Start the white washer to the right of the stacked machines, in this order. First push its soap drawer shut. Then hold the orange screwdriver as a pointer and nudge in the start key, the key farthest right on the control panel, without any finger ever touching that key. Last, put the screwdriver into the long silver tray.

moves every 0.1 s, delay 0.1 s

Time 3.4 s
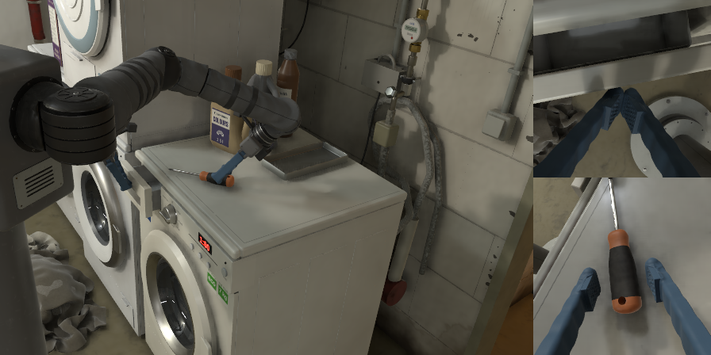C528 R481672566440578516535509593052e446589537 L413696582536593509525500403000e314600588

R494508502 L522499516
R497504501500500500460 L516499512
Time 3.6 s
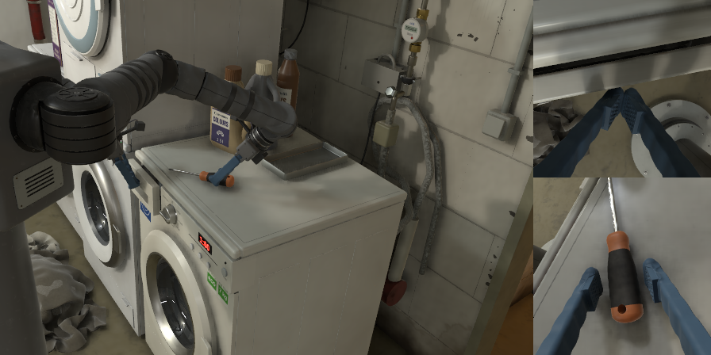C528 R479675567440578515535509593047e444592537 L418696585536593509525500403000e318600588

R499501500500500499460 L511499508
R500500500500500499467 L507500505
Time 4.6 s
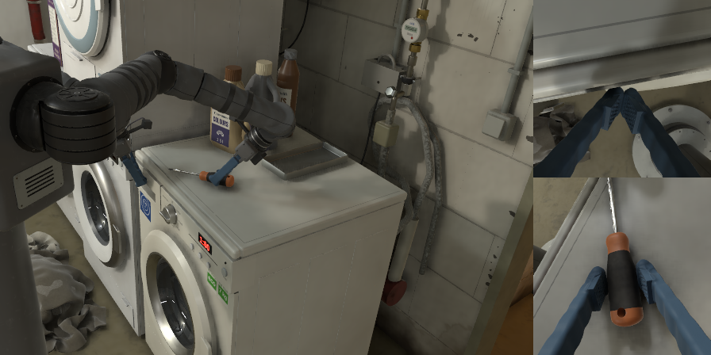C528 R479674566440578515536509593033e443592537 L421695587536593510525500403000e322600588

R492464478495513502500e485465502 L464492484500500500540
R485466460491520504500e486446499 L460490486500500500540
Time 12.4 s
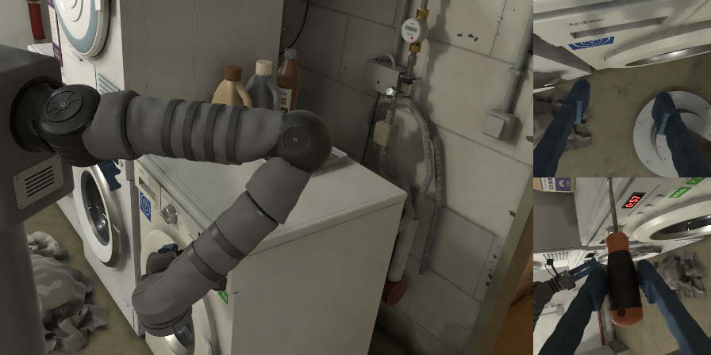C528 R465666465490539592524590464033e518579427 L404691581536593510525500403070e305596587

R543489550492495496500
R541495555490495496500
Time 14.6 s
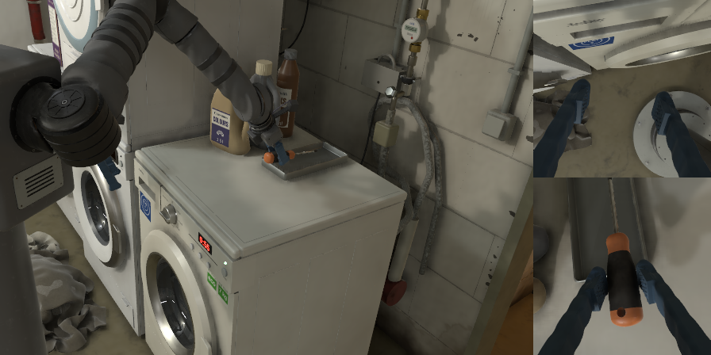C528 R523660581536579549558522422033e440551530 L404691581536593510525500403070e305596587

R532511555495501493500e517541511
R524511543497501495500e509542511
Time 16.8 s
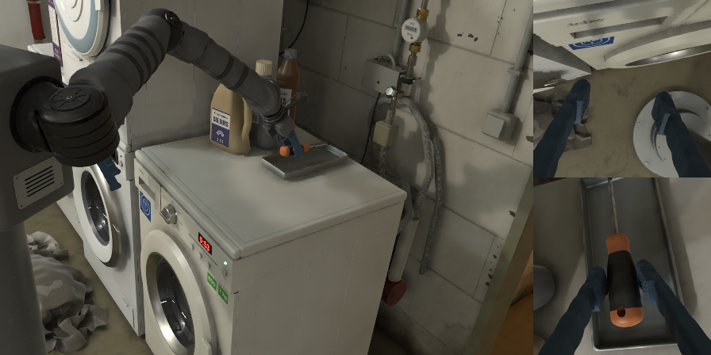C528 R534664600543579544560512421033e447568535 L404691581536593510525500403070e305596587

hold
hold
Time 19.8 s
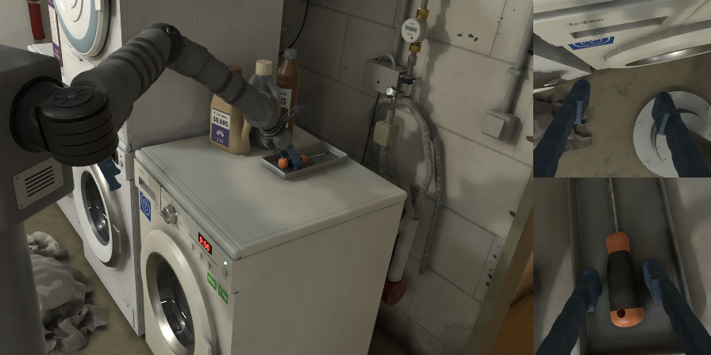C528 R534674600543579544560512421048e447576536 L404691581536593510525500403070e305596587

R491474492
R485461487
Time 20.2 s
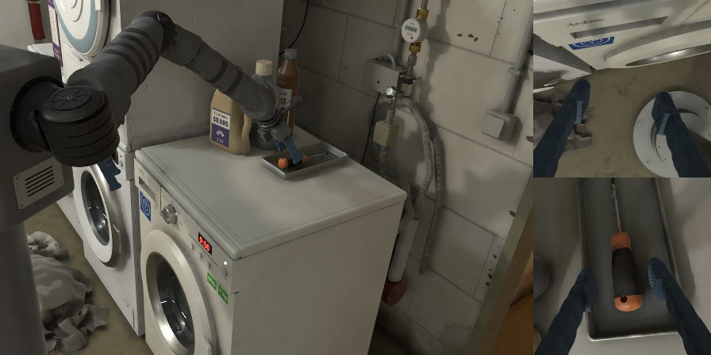C528 R531665597543578545560512421057e443569536 L404691581536593510525500403070e305596587

Re510479493
R493492494499500501516e506477492
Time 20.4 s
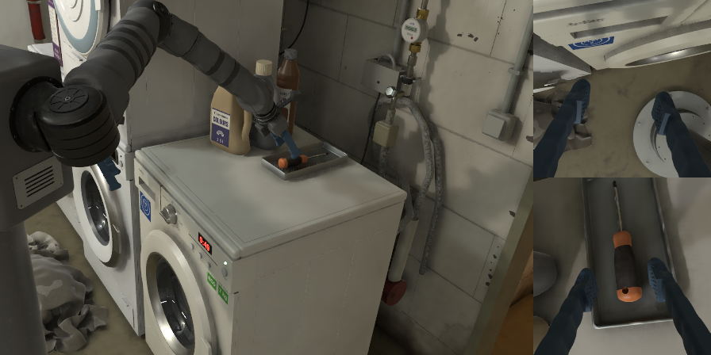C528 R530661596543578545560512421057e441563535 L404691581536593509525500403070e305596587

R481478485
R476472481500500500523
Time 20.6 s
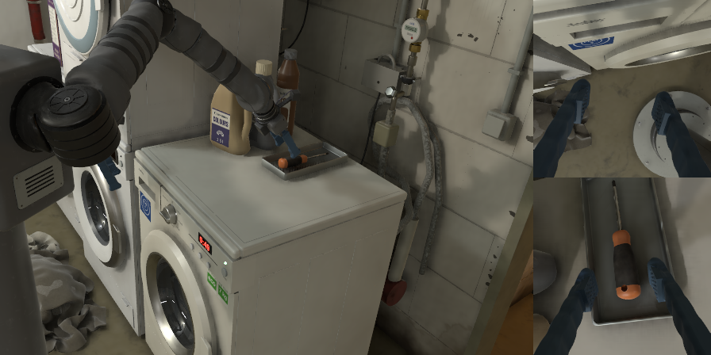C528 R528660595543579544560512421057e443560533 L404691581536593509525500403070e305596587

R481478485
hold
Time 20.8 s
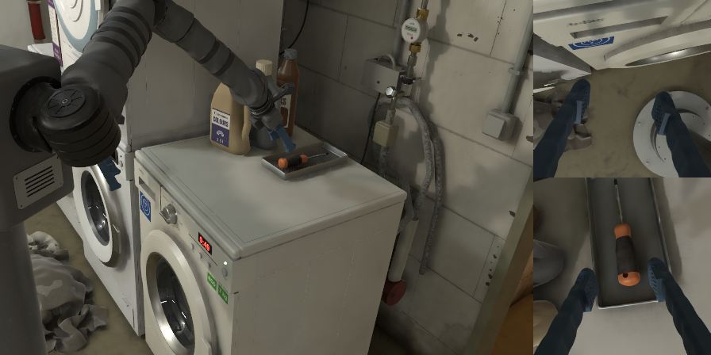C528 R524655591543578545560512421059e438554532 L403690581536593510525500403070e305596587

hold
hold
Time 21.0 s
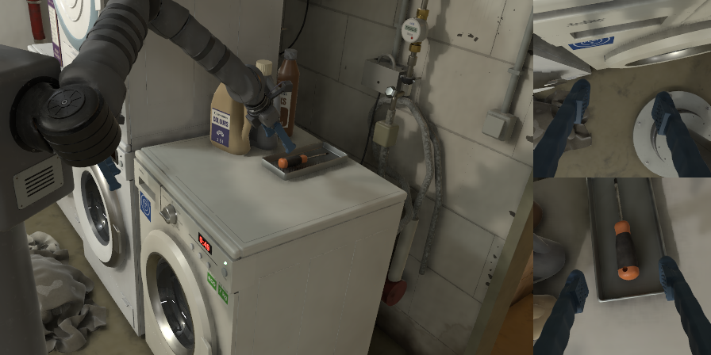C528 R523654590543578545560512421080e436552531 L404691581536593509525500403070e305596587

hold
hold
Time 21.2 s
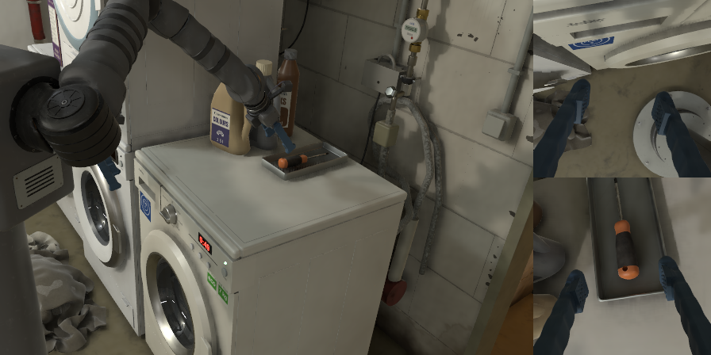C528 R523654590543579544560512421080e436551531 L404691581536593510525500403070e305596587

hold
hold
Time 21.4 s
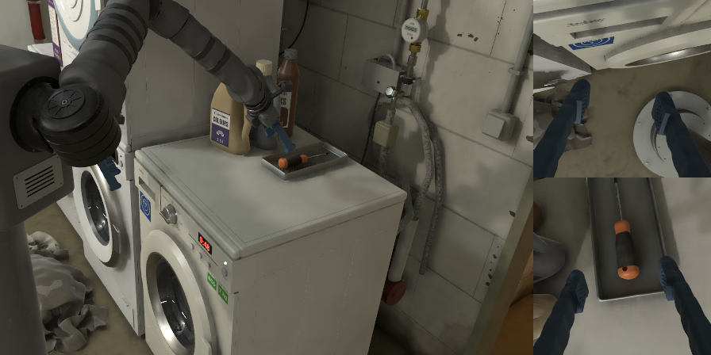C528 R523654590543579544560512421080e436551531 L404691581536593510525500403070e305596587

hold
hold
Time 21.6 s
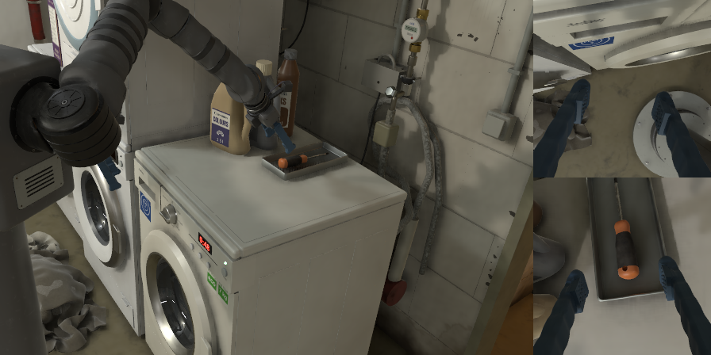C528 R523654590543579544560512421080e436551531 L404691581536593510525500403070e305596587

hold
hold
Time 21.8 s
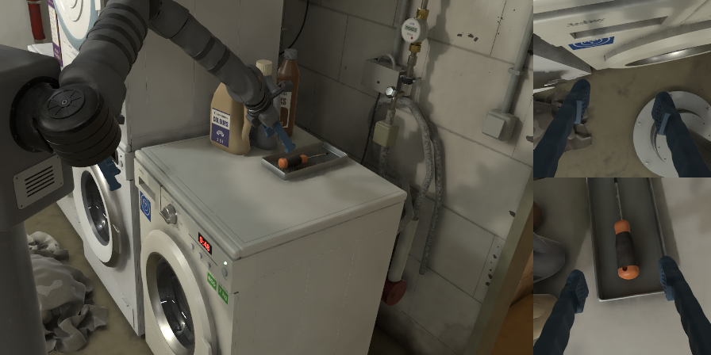C528 R523654590543579544560512421080e436551531 L404691581536593510525500403070e305596587

hold
hold
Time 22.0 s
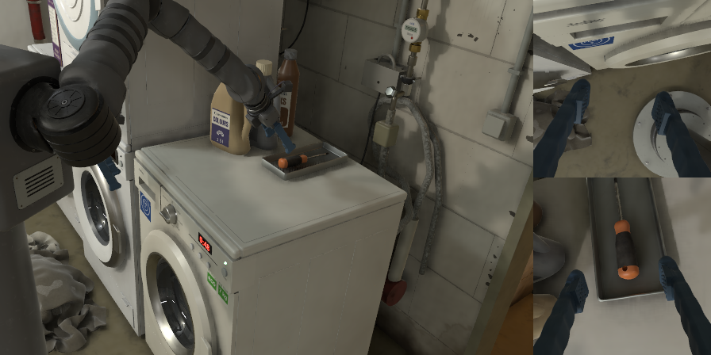C528 R523654590543579544560512421080e436551531 L404691581536593510525500403070e305596587

hold
hold
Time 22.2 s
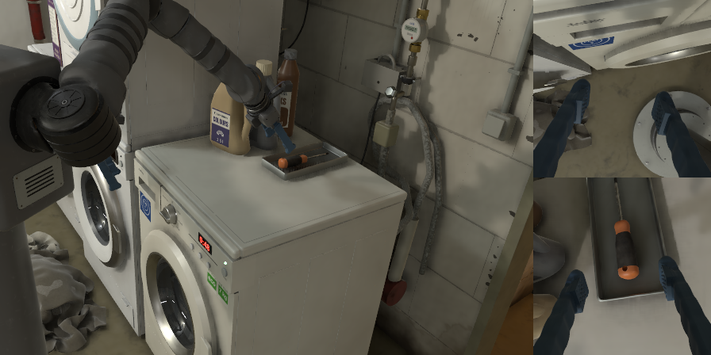C528 R523654590543579544560512421080e436551531 L404691581536593510525500403070e305596587

hold
hold
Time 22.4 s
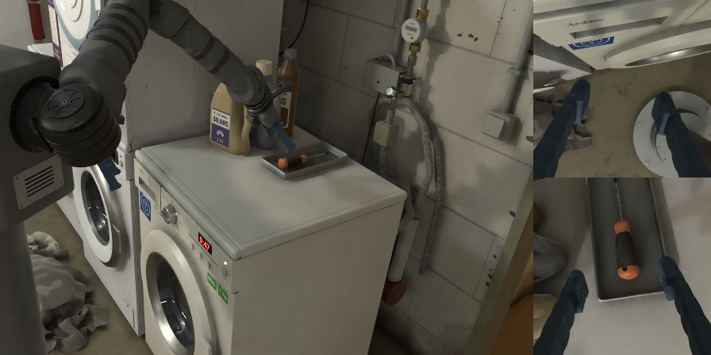C528 R523654590543579544560512421080e436551531 L404691581536593510525500403070e305596587

hold
hold
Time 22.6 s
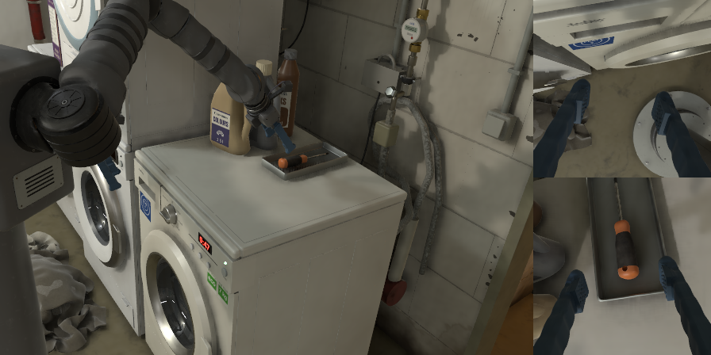C528 R523654590543579544560512421080e436551531 L404691581536593510525500403070e305596587

hold
hold
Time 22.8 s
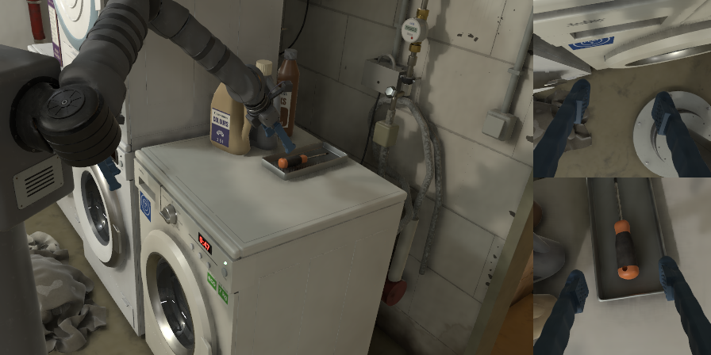C528 R523654590543579544560512421080e436551531 L404691581536593510525500403070e305596587

hold
hold
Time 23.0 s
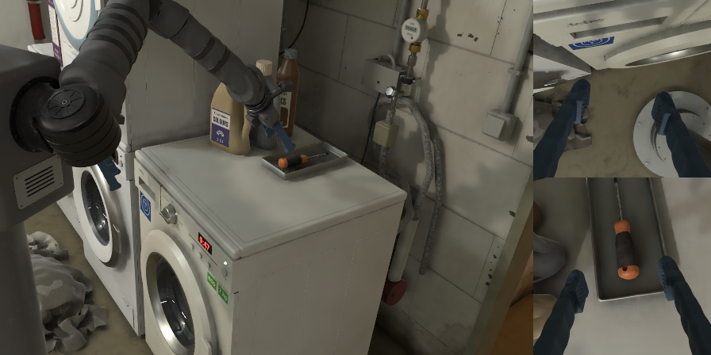C528 R523654590543579544560512421080e436551531 L404691581536593510525500403070e305596587

hold
hold
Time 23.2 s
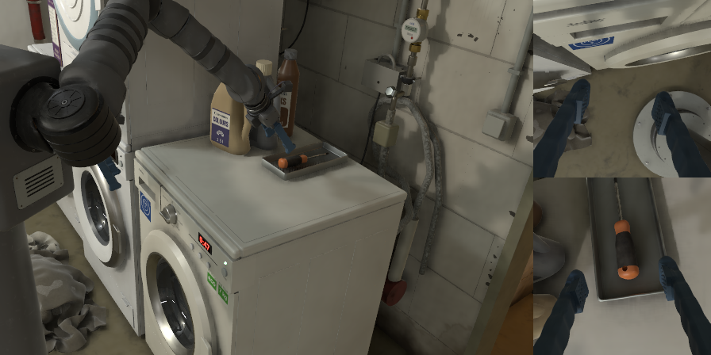C528 R523654590543579544560512421080e436551531 L404691581536593510525500403070e305596587

hold
hold
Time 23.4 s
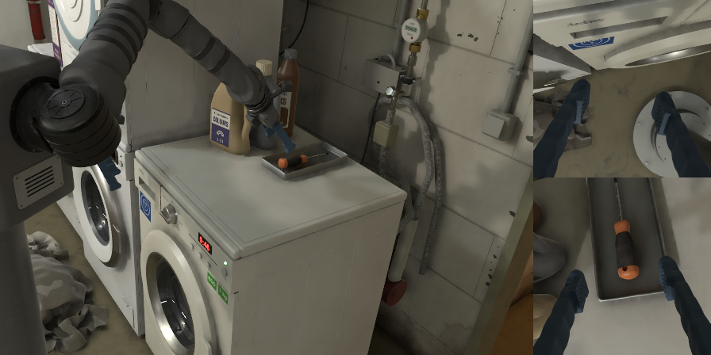C528 R523654590543579544560512421080e436551531 L404691581536593510525500403070e305596587

hold
hold
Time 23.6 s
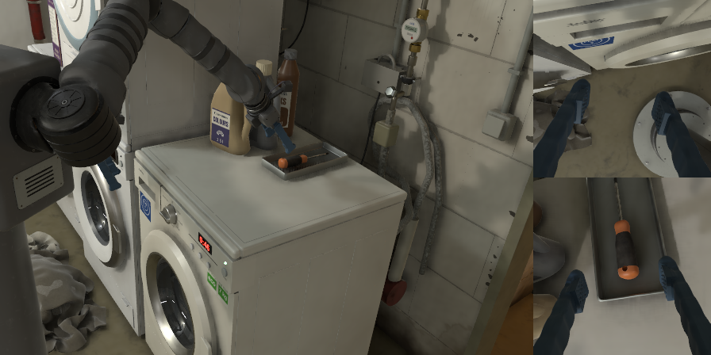C528 R523654590543579544560512421080e436551531 L404691581536593510525500403070e305596587

hold
hold
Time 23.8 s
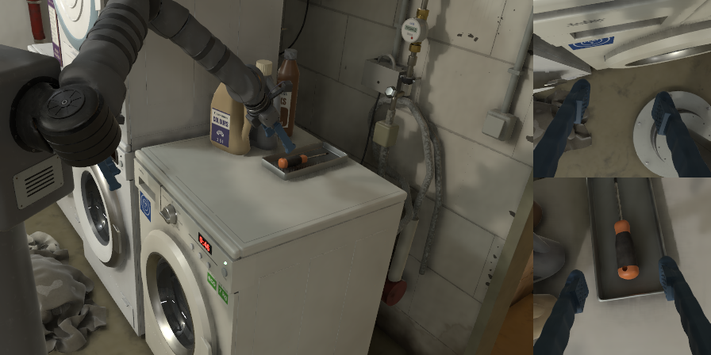C528 R523654590543579544560512421080e436551531 L404691581536593510525500403070e305596587

done
